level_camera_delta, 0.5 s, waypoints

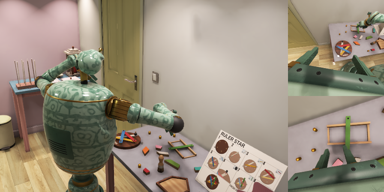R 190 848 1614, 35 91 22, 51 1 -86, 44. L -324 535 1747, 64 75 19, 22 6 -97, 110. Base. Camera 970, 1 34 94, 100 -2 0

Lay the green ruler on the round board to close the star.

R559524469500527499500 L500500500 B500500500
